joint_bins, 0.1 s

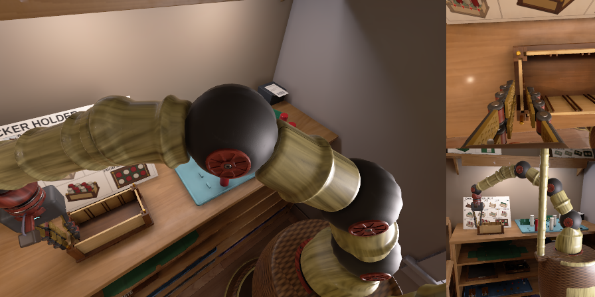R joints -56 32 20 63 0 64 53, 427 600 875, 0 0 -100, 6 -100 0, 18. Torso joints 70. Base. Camera 58 383 1458, 58 -38 -72, -49 -87 7

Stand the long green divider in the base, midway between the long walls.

128 127 126 128 128 131 128 35 128 128 128 128
